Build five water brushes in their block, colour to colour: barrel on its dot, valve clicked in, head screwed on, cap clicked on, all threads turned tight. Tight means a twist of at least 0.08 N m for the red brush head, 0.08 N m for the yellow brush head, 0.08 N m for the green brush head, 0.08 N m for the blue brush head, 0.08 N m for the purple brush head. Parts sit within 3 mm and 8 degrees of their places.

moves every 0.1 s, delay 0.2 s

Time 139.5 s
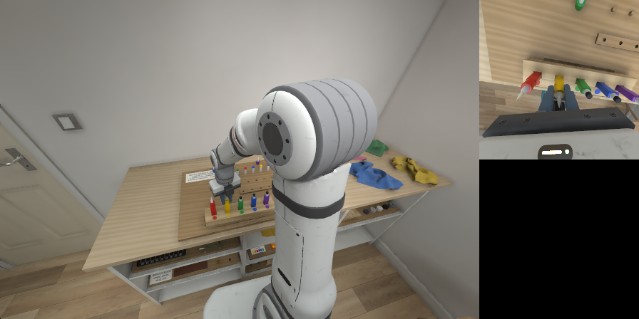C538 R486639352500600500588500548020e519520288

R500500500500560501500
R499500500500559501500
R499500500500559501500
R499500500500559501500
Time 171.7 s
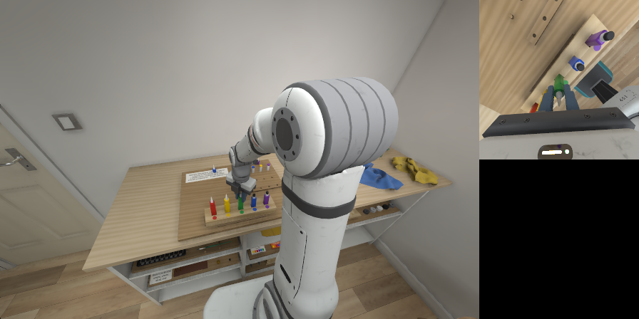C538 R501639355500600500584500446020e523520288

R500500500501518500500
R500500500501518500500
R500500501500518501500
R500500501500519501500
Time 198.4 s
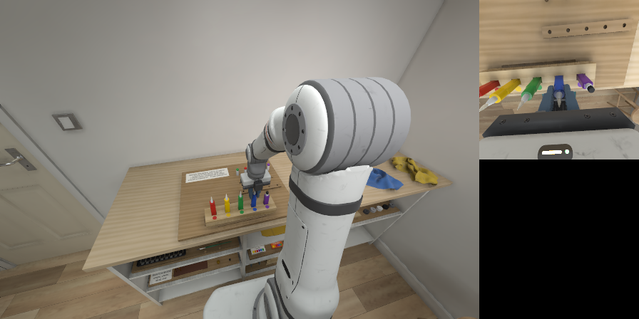C538 R515639359500600500599500515020e526520289

R500500500501546501500
R499500500501537501500
R499500501500528500500
R499500501500522500500
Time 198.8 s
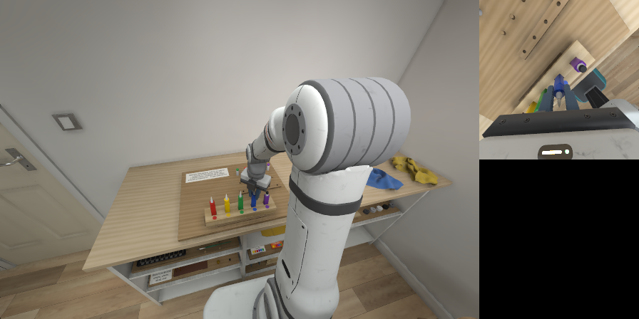C538 R515639359500600500584500446020e526520289

R500500500501519501500
R500500500501518501500
R500500501501519501500
R499500501500519500500
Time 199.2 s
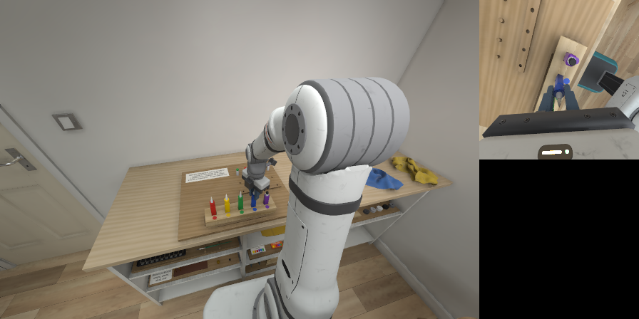C538 R515639359500600500562500421020e526520289

R499500501500518500500
R500500501501517501500
R500500500501514501500
R500500500500494500500
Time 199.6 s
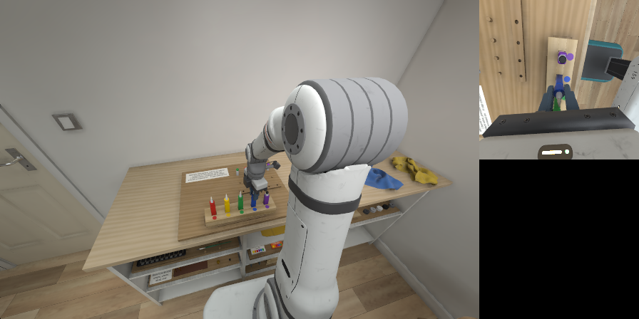C538 R515639359501600499541499409020e526520289

hold
hold
hold
hold
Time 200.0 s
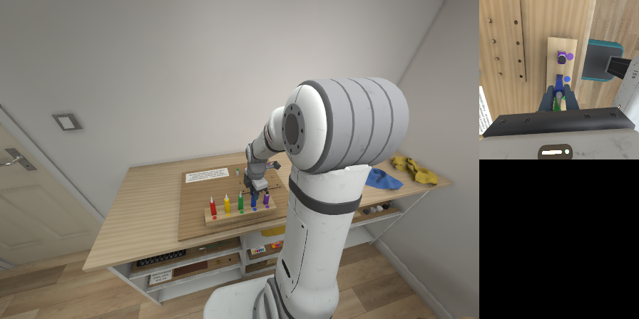C538 R515639359500600499540499408020e526520289

R500500500500499500510
hold
hold
hold
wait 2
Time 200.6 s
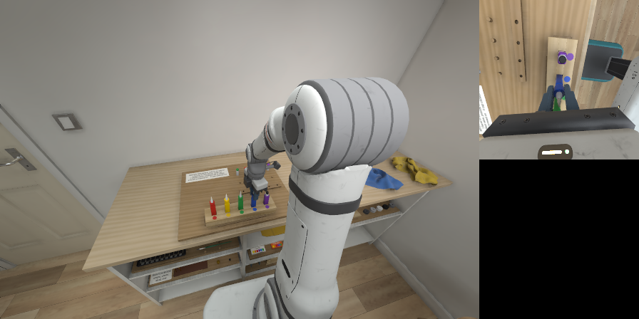C538 R515639359500600499541499409020e526520289

hold
hold
R500494500500501500506
R500483500
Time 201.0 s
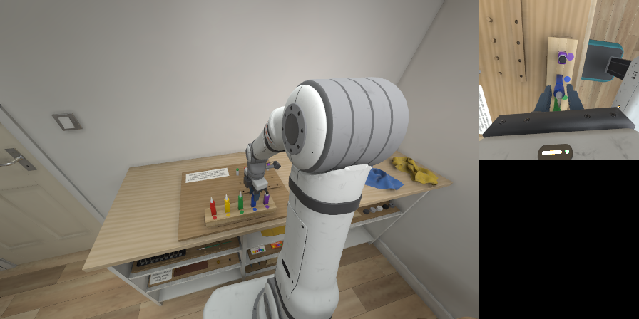C538 R515639359500600499541499409030e526520289

R500469506500497500500
R500457516500491500500
R500457531500483499500
R500467547499475499500
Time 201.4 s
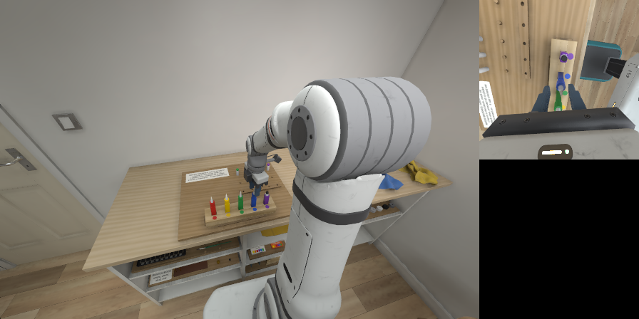C538 R515630361500600499543499410036e527519285

R501480558499469500500
R502491563500466500500
R504498564500465500500
R505504564500465500500
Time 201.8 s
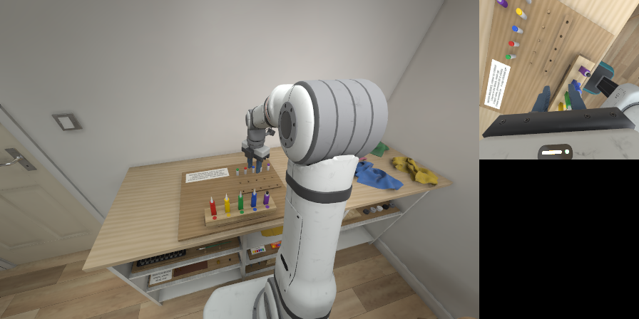C538 R515617382501600499575499433036e526521294

R507510564500464500500
R509514562501462500500
R511519560501462500500
R513525558501461500500
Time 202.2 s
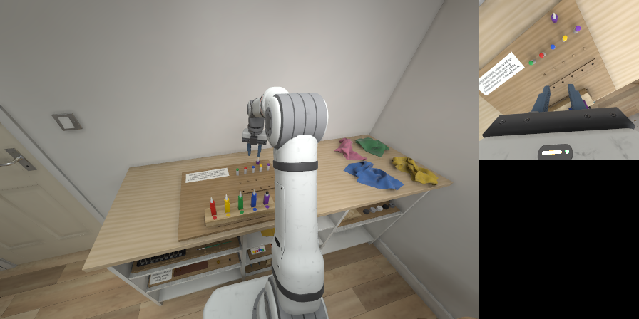C538 R517619409500600499598499481036e525532318

R514531555500461500500
R515537551500461500500
R514541542501466500500
R512542531501473500500
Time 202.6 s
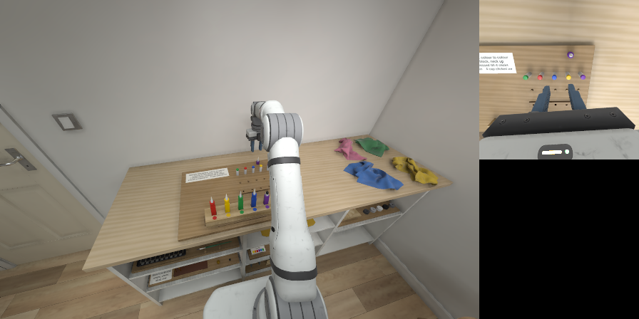C538 R523631434500600499592500539036e526550341

R508535519501482500500
R504527509501491500500
R501516503
R500507500
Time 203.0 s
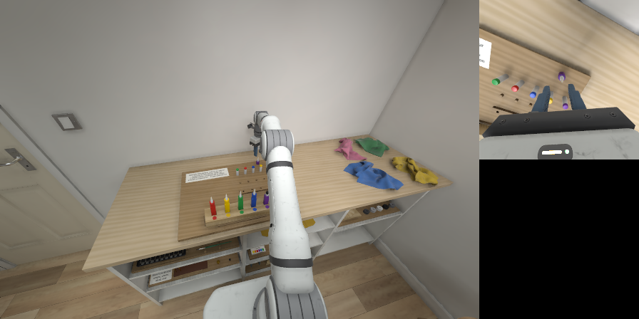C538 R527647446500600499573501568036e528569354

R500502500
R500500500
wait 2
R500508500
R500516501
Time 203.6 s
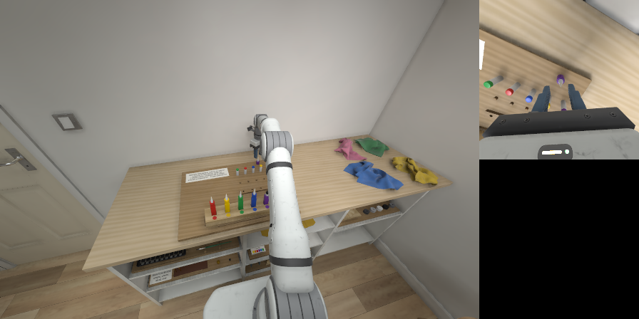C538 R528650446500600500572500569036e528571355

R501523502
R501525502
R501524501
R500519501500499500464
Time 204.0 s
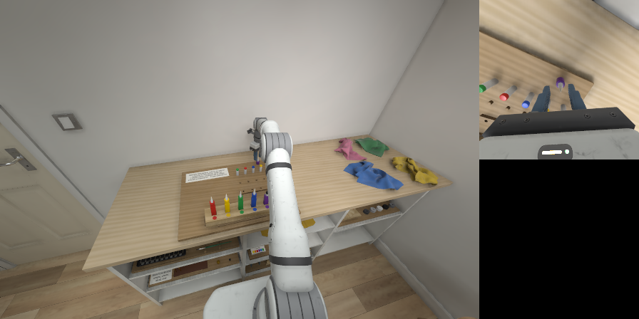C538 R528656447500600500572500569036e529573357

R500511501
R500504500
hold
hold
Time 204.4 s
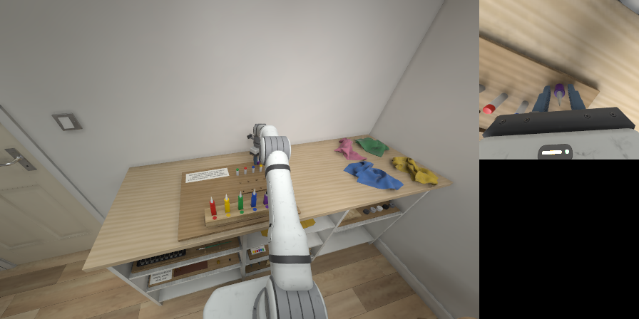C538 R528664447500600499572500570035e529577358

R500500500
hold
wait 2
R500489499
R500478497500497500500
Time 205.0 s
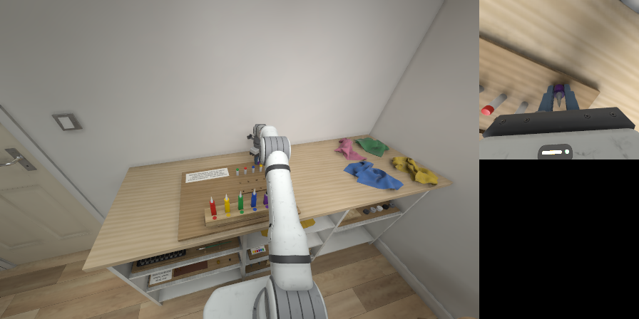C538 R528665447500600500572500570020e529577358

R500465487501487500500
R501458475500475499500
R501456464500466499500
R501461457499460500500
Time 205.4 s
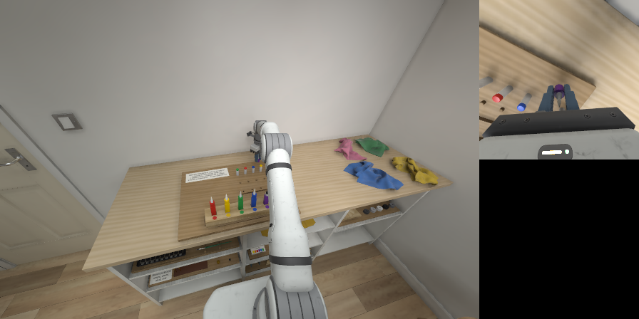C538 R528656445500600500566500575020e529570355

R501467451499459500500
R501471448499459499500
R501475446499460499500
R501480445499461500500
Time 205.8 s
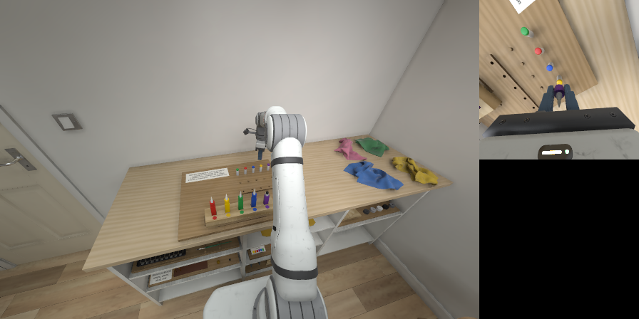C538 R528641430500600500523500597020e529548339

R501484444499462500500
R501486442499463499500
R501490442499464499500
R501493442499465500500
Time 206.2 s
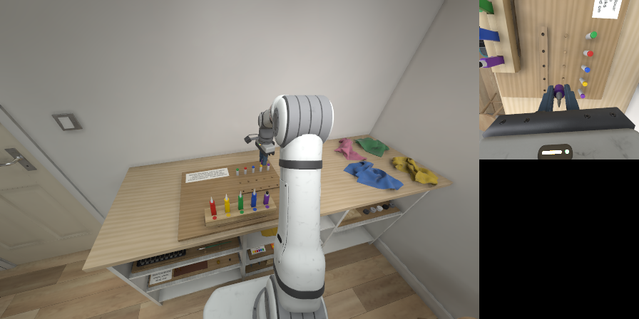C538 R529631406500600501464500593020e529532318

R501498445499467500500
R500502449499470500500
R500506457499475500500
R501509467499481500500
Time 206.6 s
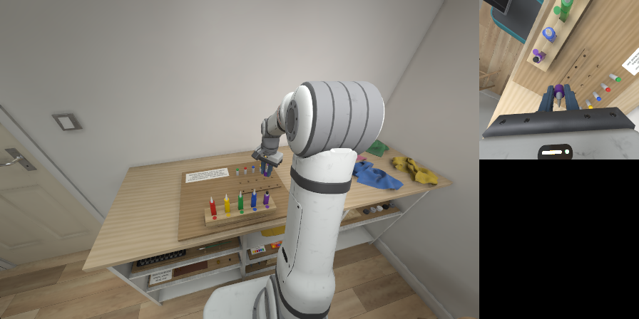C538 R529627381500600501421500562020e529522297

R501511479499488500500
R500511490500494500500
R500507496
hold
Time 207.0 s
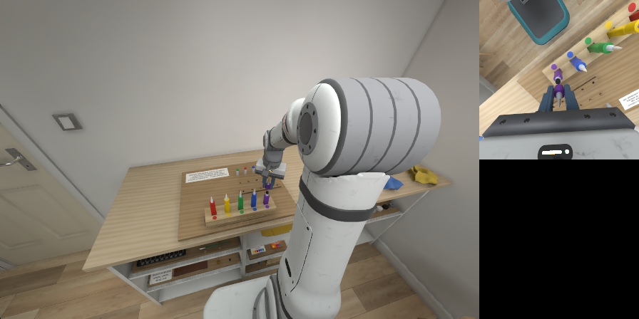C538 R529631363500600500405500530020e529519286

R500500500500500500500
hold
hold
hold
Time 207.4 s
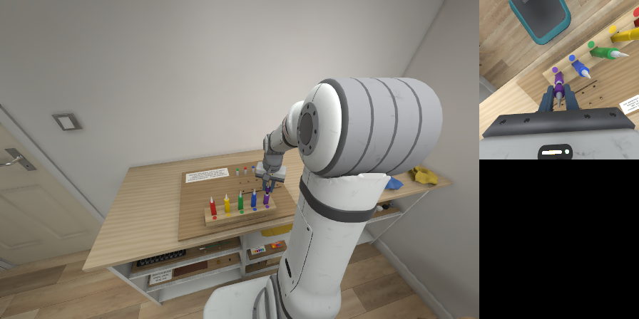C538 R529632362500600500404500529020e529519286

hold
R500503500
R500506500
R500509500
R500510500
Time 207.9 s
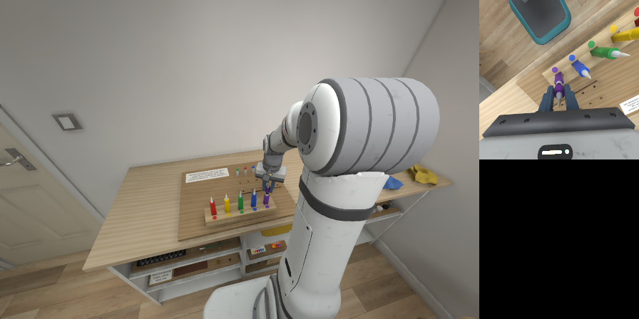C538 R529633362500600500404500529020e529520287

R500509500
R500507500
R500504500
R500502500500502500500
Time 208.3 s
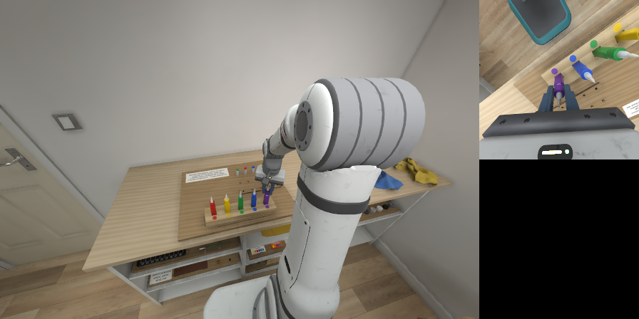C538 R529637362500600500404500529020e529520289

R499502500500512500500
R499502500500525500500
R499502501500540500500
R500502501501552501500
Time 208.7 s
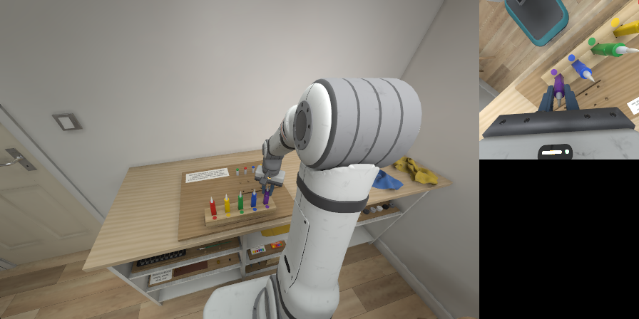C538 R529638362500600500407500536020e529520290

R500502501501558501500
R500502501501559500500
R500502501500559500500
R500502501500559500500
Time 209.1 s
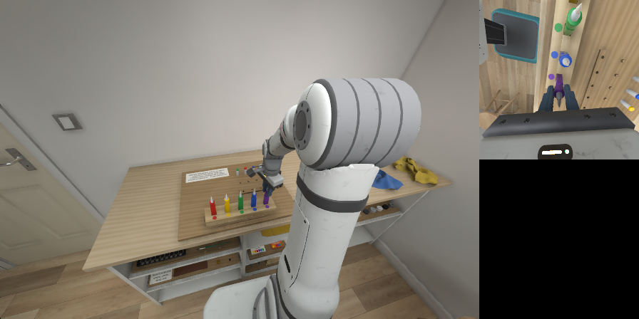C538 R529638362500600500452500588020e529520290

R500502501501559500500
R500502501501559500500
R501502501501559501500
R501502501501559501500
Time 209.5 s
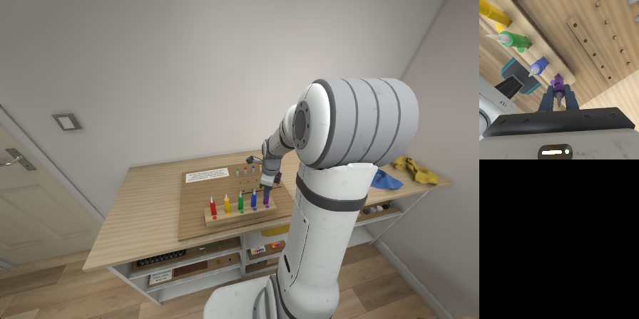C538 R529638363501600500547500588020e529520290

R501502501501559500500
R500502500500559500500
R500502500501559500500
R501502500501559500500
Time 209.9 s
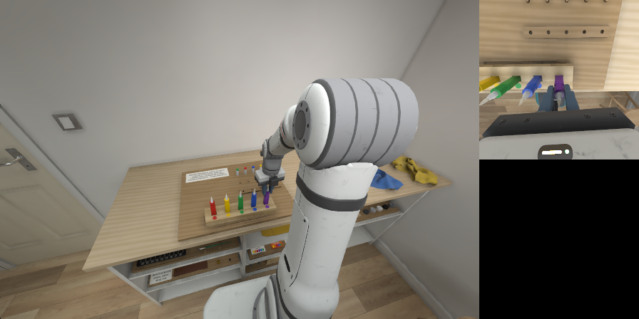C538 R529638363500600500598500521020e529520291

R501502500501559501500
R501502500500559501500
R500502500500559501500
R500502500501559500500
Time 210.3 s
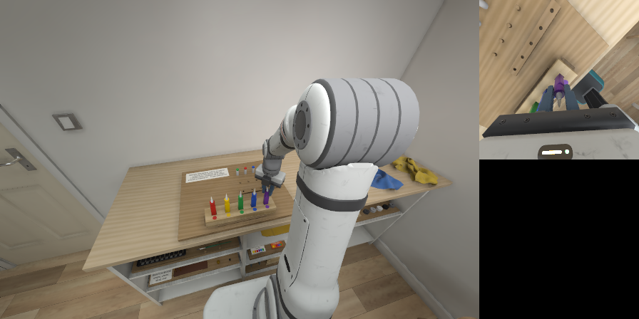C538 R530638363500600500578500438020e529520290

R500502500501559500500
R500502500501559501500
R500502500501559501500
R499502500501559500500
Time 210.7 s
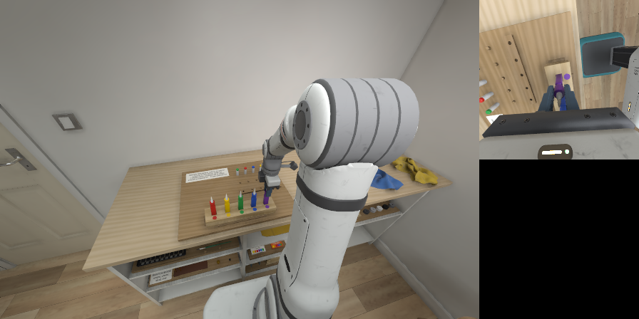C538 R530638363501600500514500401020e529520291

R499502501500559500500
R500502501501557501500
R500502501501547501500
R500502501501534500500
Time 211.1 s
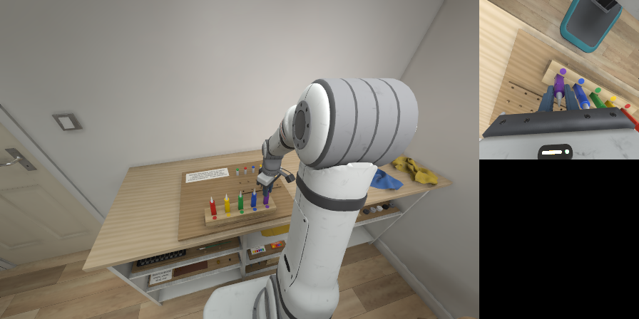C538 R529638363501600499425500434020e529520291

R500502501500519500500
hold
R500502501501502500500
hold
